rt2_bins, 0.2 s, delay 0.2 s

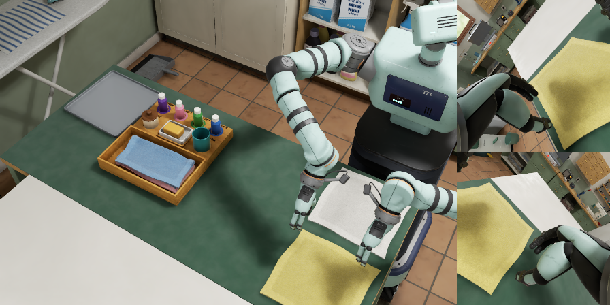R 633 -106 123, -1 0 -100, 100 -1 -1, 45, tips 12 11 105, 18 68 105, 4 68 105. L 635 84 123, -1 0 -100, -100 1 1, 45, tips 12 -11 105, 18 -68 105, 4 -68 105. Base. Camera 1434 195 1333, -55 -38 -74, -55 84 -2

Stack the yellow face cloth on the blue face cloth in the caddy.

0 147 131 117 128 128 128 113 128 128 128 128 128 128 128 128 128 148 131 118 128 127 126 112 128 128 128 128 128 128 128 128 128 128 128 128
